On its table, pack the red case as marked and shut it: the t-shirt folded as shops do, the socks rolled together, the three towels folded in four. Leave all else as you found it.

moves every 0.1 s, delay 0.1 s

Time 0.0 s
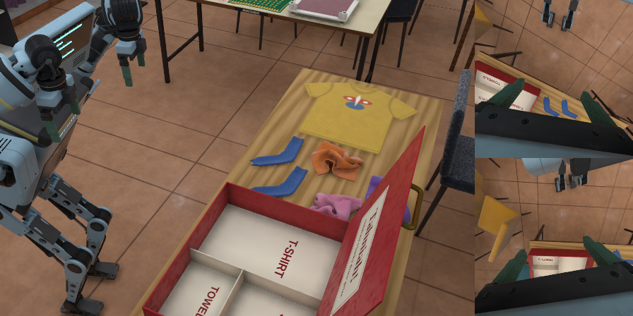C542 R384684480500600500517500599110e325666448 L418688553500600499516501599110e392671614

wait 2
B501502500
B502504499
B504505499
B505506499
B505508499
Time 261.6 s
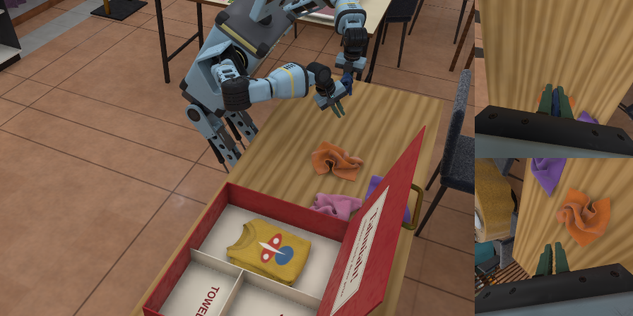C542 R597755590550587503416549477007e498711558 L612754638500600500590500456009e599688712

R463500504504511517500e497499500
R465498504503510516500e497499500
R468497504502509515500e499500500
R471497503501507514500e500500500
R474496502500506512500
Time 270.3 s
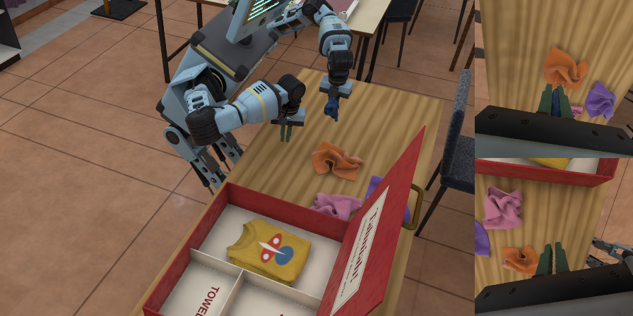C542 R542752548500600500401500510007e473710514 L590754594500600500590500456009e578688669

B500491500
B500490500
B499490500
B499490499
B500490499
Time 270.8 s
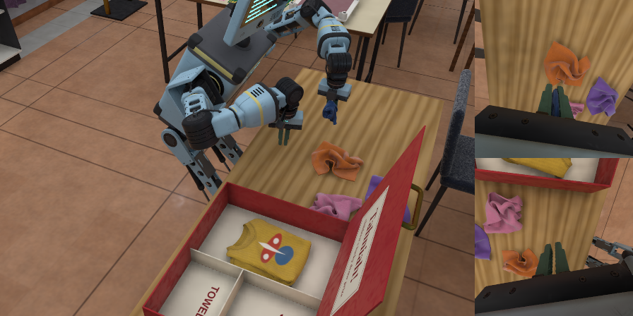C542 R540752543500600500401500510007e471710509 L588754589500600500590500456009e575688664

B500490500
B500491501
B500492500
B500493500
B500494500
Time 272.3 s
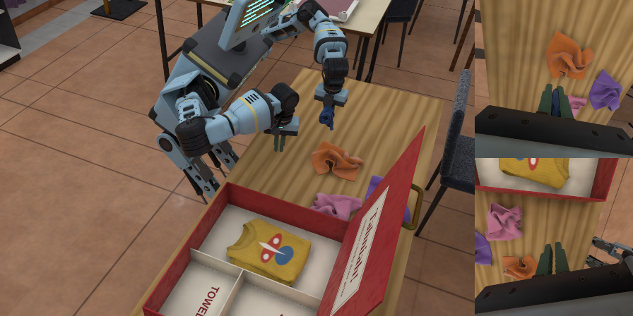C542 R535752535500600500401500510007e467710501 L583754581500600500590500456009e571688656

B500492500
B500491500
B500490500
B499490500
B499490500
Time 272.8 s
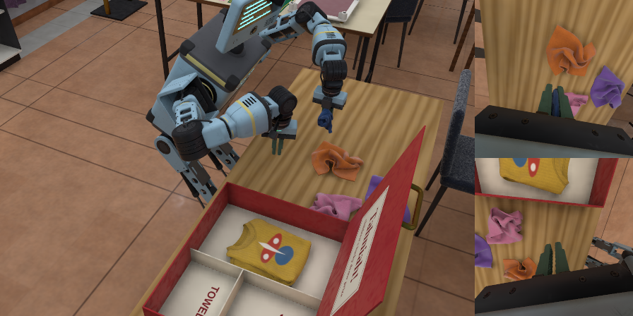C542 R533752531500600500401500510007e464710496 L581754577500600500590500456009e569688651

B500490500
B500491500
B500491500
B500492500
B500493500
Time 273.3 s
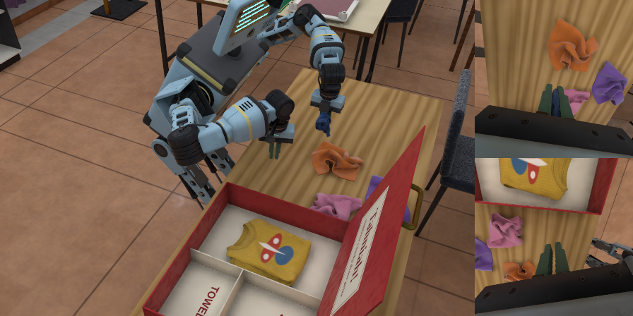C542 R531752526500600500401500510007e462710492 L579754572500600500590500456009e567688647

B500494500
B500495500
B500496500
hold
B500499500
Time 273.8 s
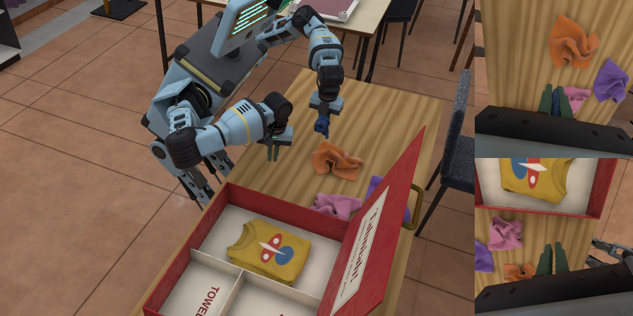C542 R529752523500600500401500510007e461710489 L577754569500600500590500456009e565688644

B500499500
B500498500
B500496500
B500494500
B500493500
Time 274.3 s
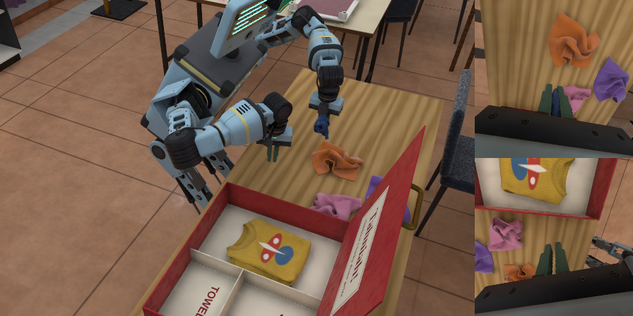C542 R529752522500600500401500510007e460710488 L577754568500600500590500456009e565688643

B500493500
B500492500
B500491500
B500490500
B499490500
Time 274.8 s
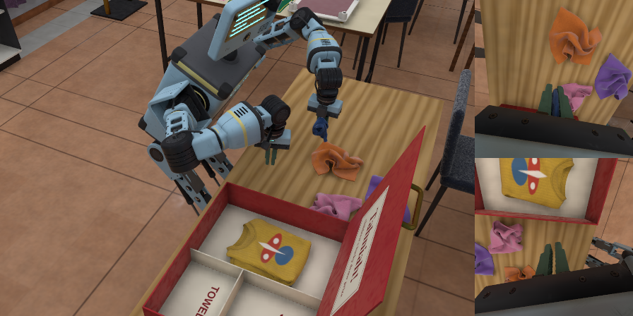C542 R527752518500600500401500510007e458710484 L575754564500600500590500456009e563688639

B499490500
B500490500
B500490500
B500491500
B500492500
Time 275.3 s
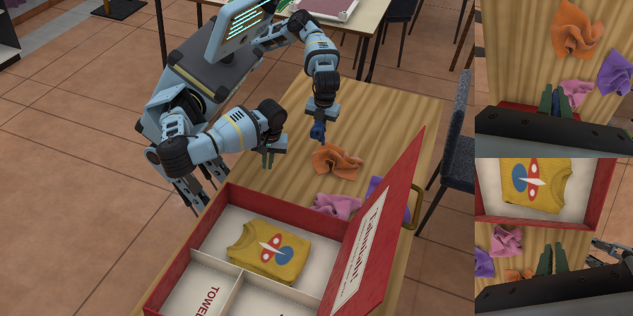C542 R524752513500600500401500510007e456710479 L572754559500600500590500456009e560688634

B500493500
B500494500
B500495500
B500496500
hold
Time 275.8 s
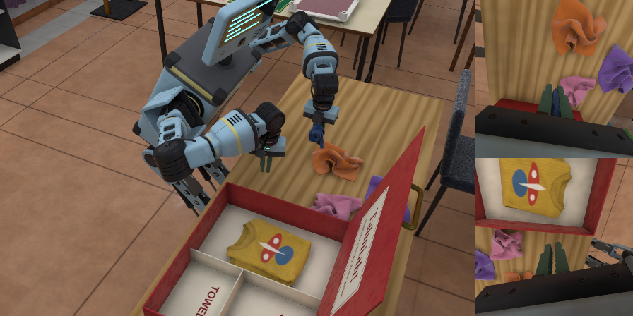C542 R523752510500600500401500510007e454710476 L571754556500600500590500456009e559688631

hold
B500499500
B500497500
B500496500
B500495500
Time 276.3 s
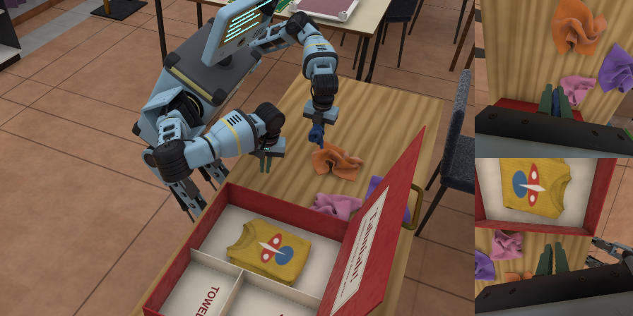C542 R522752509500600500401500510007e454710475 L571754555500600500590500456009e558688630

B500493500
B500492500
B500492500
B500491500
B499490500
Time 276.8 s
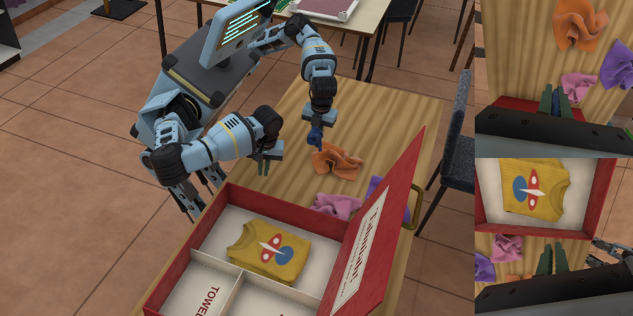C542 R521752506500600500401500510007e452710471 L569754551500600500590500456009e557688626

B499490500
B500490500
B500490500
B500490500
B500491500
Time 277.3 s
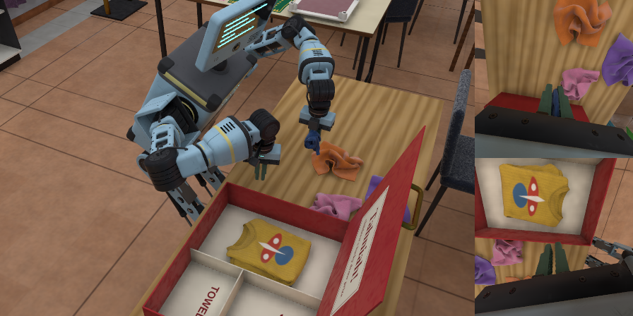C542 R518752501500600500401500510007e449710466 L566754546500600500590500456009e554688621

B500492500
B500493500
B500494500
B500495500
B500496500
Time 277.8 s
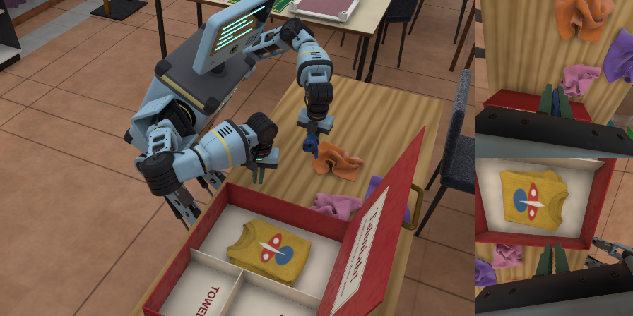C542 R516752497500600500401500510007e447710462 L564754543500600500590500456009e552688617

hold
hold
B500499500
B500497500
B500496500
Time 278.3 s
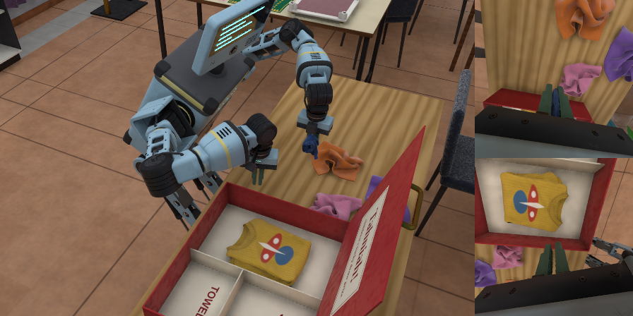C542 R516752496500600500401500510007e447710461 L564754542500600500590500456009e552688616

B500495499
B500493500
B500492500
B500491500
B500491500
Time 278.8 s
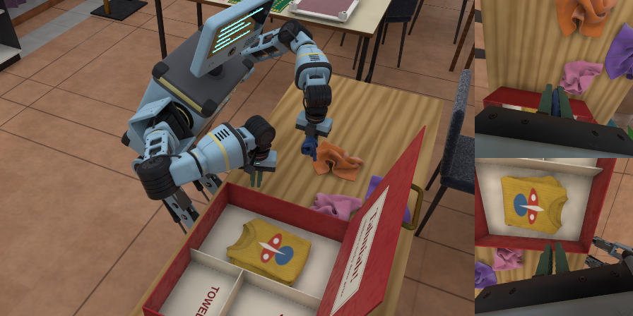C542 R514752493500600500401500510007e445710459 L562754539500600500590500456009e550688613

B499491500
B499490500
B500490500
B500490500
B500491500
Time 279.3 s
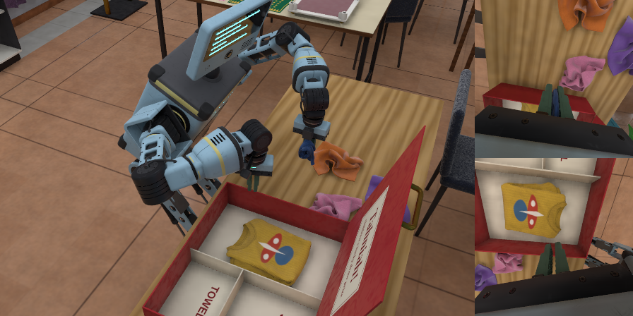C542 R512752488500600500401500510007e443710454 L560754534500600500590500456009e548688609

B500491500
B500492500
B500494500
B500495500
B500496500
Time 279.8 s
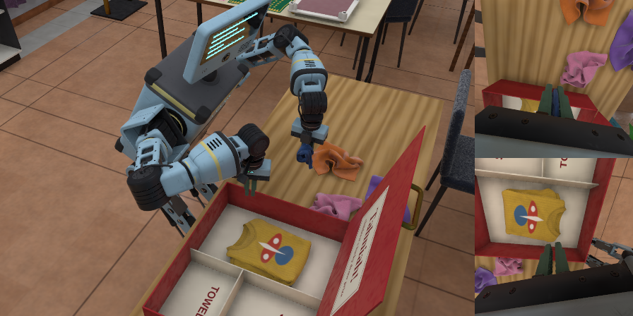C542 R510752484500600500401500510007e441710450 L558754529500600500590500456009e546688605

hold
B500499500
B500499499
B501498498
B502496496
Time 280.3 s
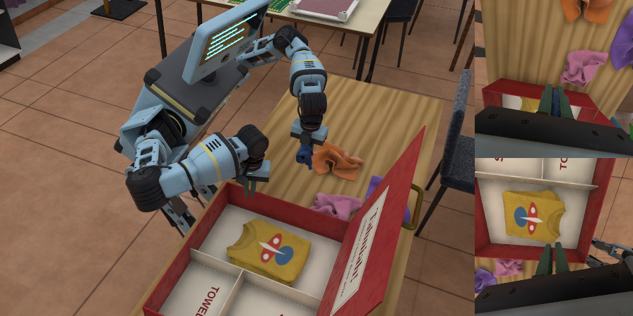C542 R509752483500600500401500510007e440710449 L557754529500600500590500456009e545688603

B502495495
B502494494
B503493492
B503492491
B503491491
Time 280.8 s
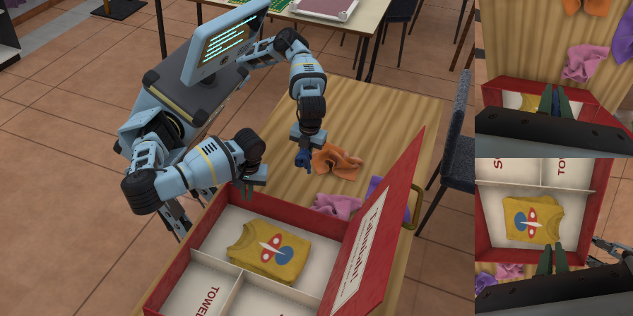C542 R507752478500600500401500513007e437710446 L556754523500600500589500454009e545688598

B503490491
B504490490
B504491490
B504491491
B503492492
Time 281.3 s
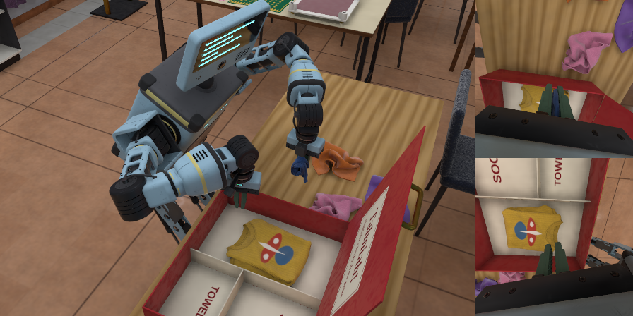C542 R502752470500600500401500516007e431710440 L552754513500600500587500451009e545688589

B503493492
B502493493
B502494494
B502496495
B501497497
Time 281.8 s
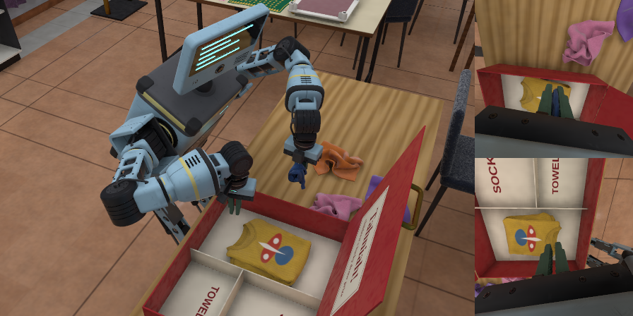C542 R498752465500600500402500519007e426710437 L550754506500600500586500448009e544688582

hold
B500499499
B501499498
B502497497
B502496496
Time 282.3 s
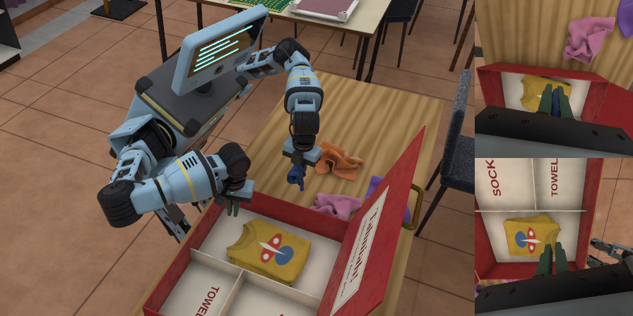C542 R497752463500600500402500520007e425710436 L549754504500600500585500448009e544688580

B502494494
B502493493
B503492492
B504492491
B504491491
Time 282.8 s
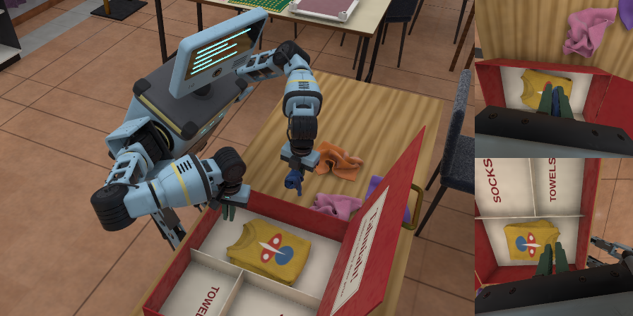C542 R493752459500600500402500522007e421710433 L546754498500600500584500446009e543688574

B503491491
B503491490
B504491490
B504491491
B503492492
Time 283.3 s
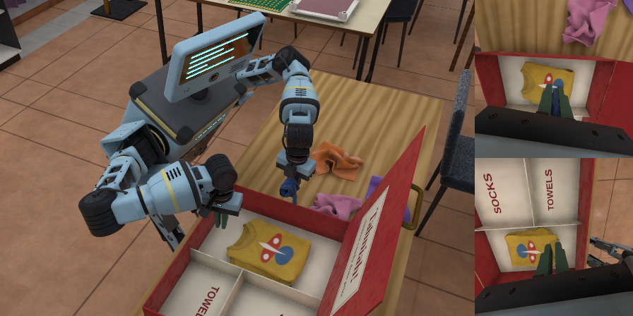C542 R488752451500600500403500526007e415710428 L542754489500600500582500443009e542688565

B503492492
B502493493
B502495494
B502496496
B501497497
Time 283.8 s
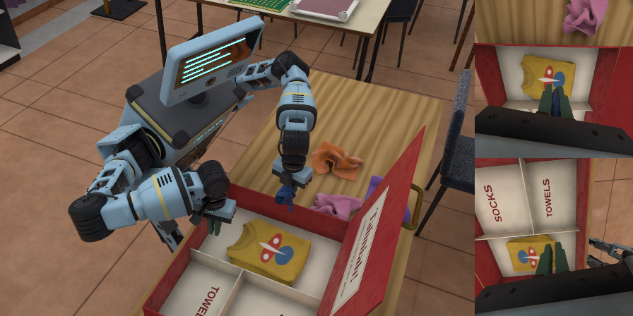C542 R483752446500600500404500528007e410710425 L539754482500600500580500440009e541688558

hold
hold
B501499498
B502497496
B502495495
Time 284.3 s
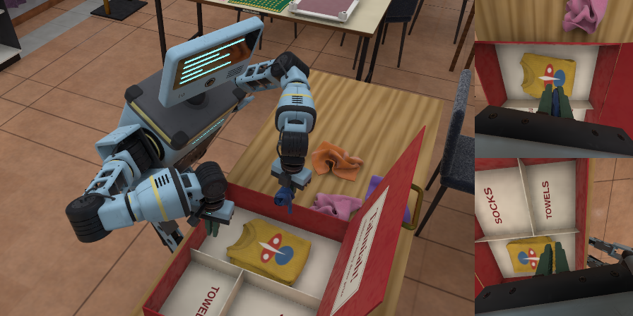C542 R482752445500600500404500529007e408710424 L538754481500600500580500440009e541688556

B502494494
B503493493
B503492492
B503491491
B504491491
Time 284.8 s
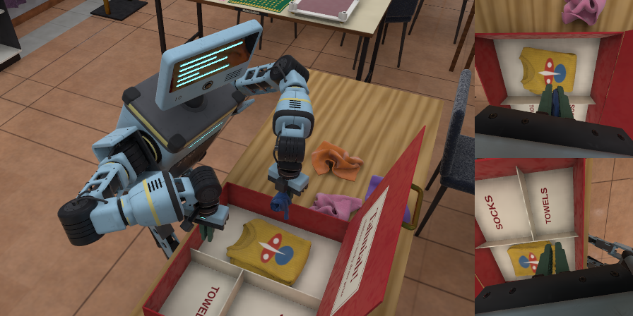C542 R478752440500600500405500532007e404710421 L535754474500600500578500438009e540688550

B504491490
B503490490
B503491491
B503492492
B503492492
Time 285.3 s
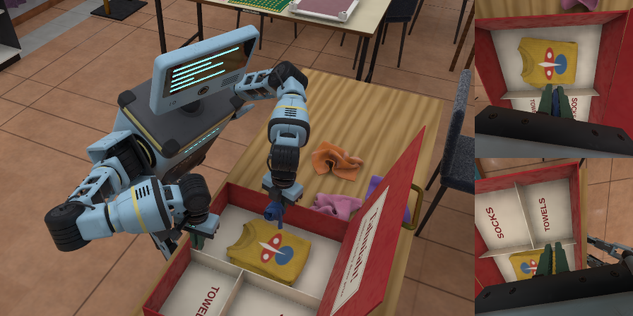C542 R472752433500600500406500535007e397710418 L530754466500600500576500435009e537688541

B503493493
B502495494
B502496496
B501497497
hold
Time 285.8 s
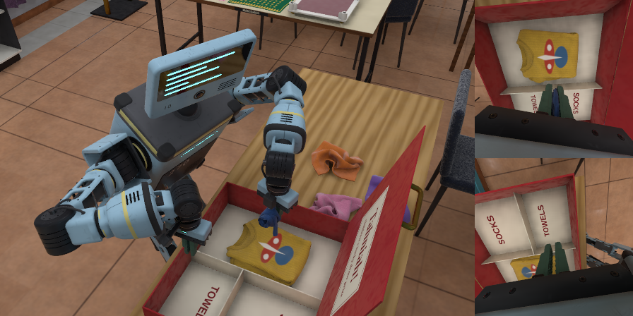C542 R468752429500600500407500537007e392710415 L527754460500600500574500433009e536688535

hold
B501499498
B502497496
B502495495
B502493494
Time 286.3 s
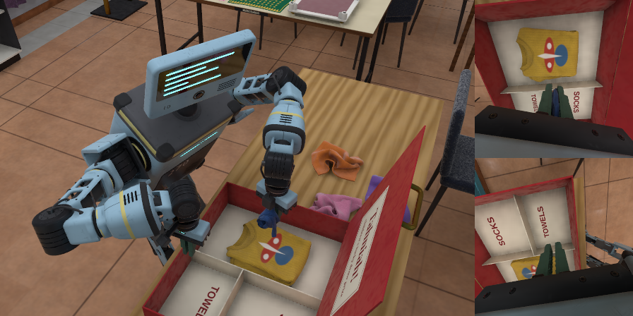C542 R467752428500600500408500538007e391710415 L526754458500600500574500433009e535688533

B503492493
B503492492
B503492491
B504491490
B504490490
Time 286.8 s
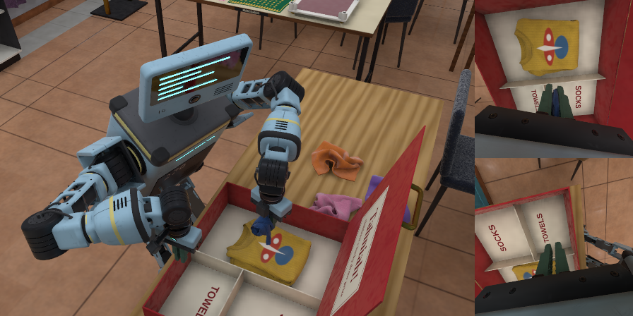C542 R462752423500600500409500541007e385710412 L521754451500600500572500431009e533688526

B504490490
B503491491
B503492492
B503493492
B503494493
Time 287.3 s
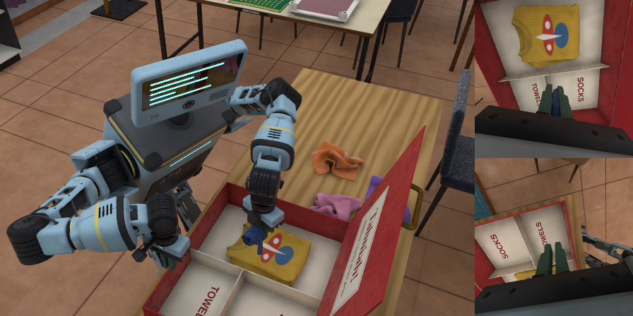C542 R455752417500600500410500544007e378710409 L516754443500600500569500428009e530688518

B502495494
B501496496
B501498498
hold
B500499499
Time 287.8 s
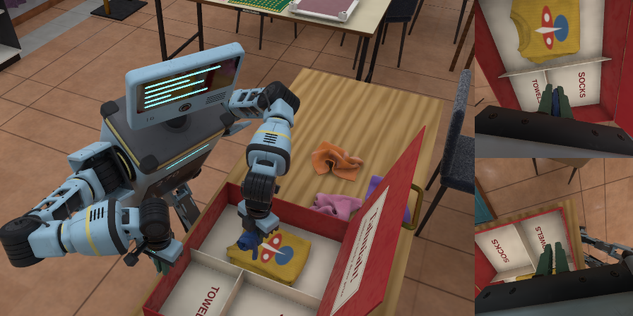C542 R451752414500600500411500546007e375710407 L512754439500600500568500427009e529688513

B501497498
B501496496
B502495495
B503494493
B503493492
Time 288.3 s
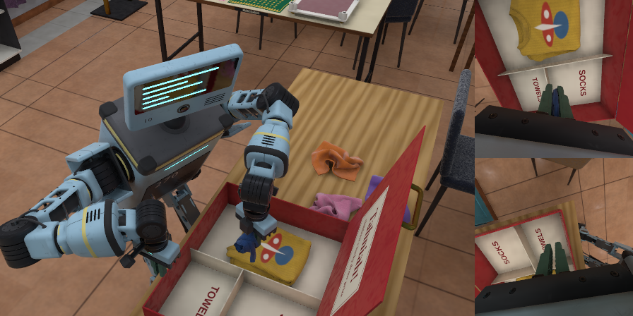C542 R449752412500600500412500547007e373710406 L511754437500600500567500426009e527688511

B503492492
B503491491
B503491490
B504491490
B504491491
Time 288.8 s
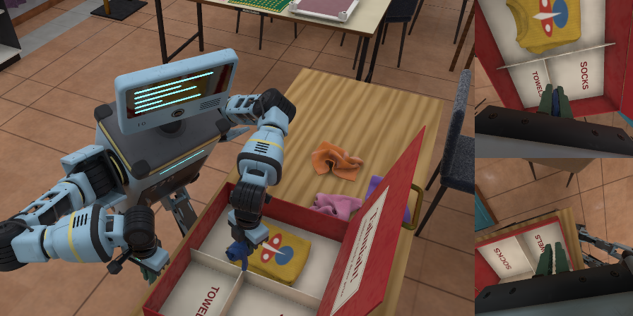C542 R443752407500600500413500550007e366710404 L505754430500600500565500424009e524688503

B503491491
B503491491
B503492492
B503494493
B502495494
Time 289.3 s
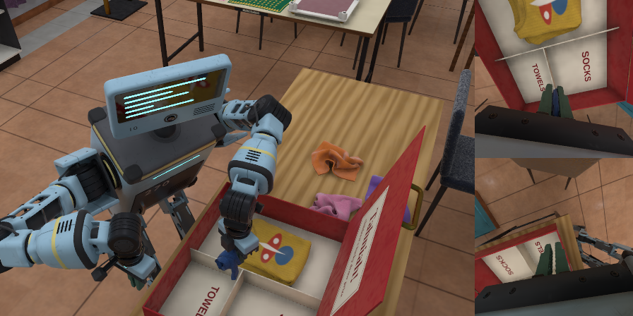C542 R436752402500600500415500553007e359710402 L499754423500600500562500421009e521688495

B502496496
B501497498
hold
B500499499
B501498497
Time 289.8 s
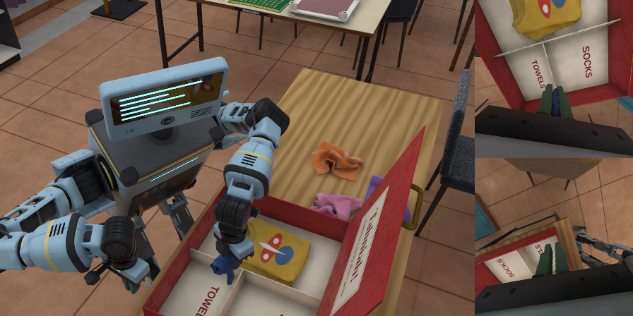C542 R433752400500600500416500554007e356710401 L496754420500600500561500421009e519688492

B502495495
B503493493
B503492492
B503492491
B503492491
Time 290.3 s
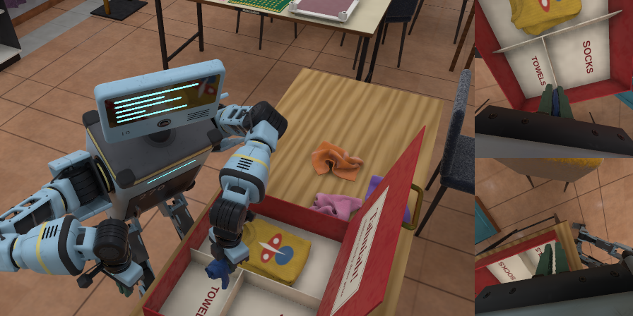C542 R429752398500600500417500555007e352710400 L493754416500600500559500419009e517688488

B503492492
B503492493
B503494494
B502496495
hold
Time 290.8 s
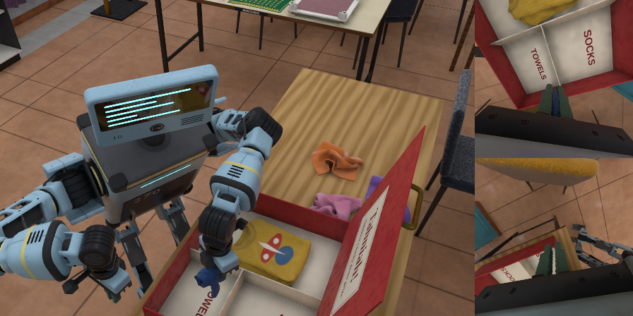C542 R423752394500600500418500558007e346710398 L487754410500600500557500418009e513688481

hold
hold
hold
hold
L504501499501503500500
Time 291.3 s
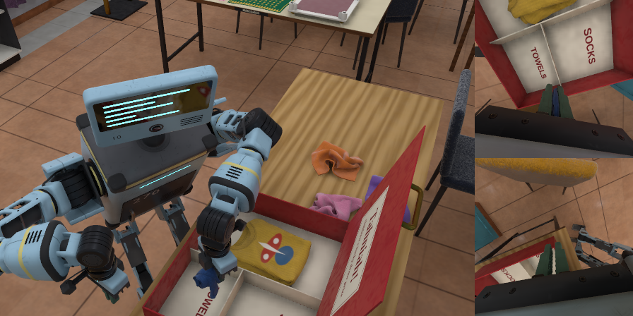C542 R422752394500600500419500558007e345710398 L486754409500600500556500417009e513688480

L509502499502507499500
L514504498503512499500
L518505497504516498500
L519507497505518498500
L519508497505518498500
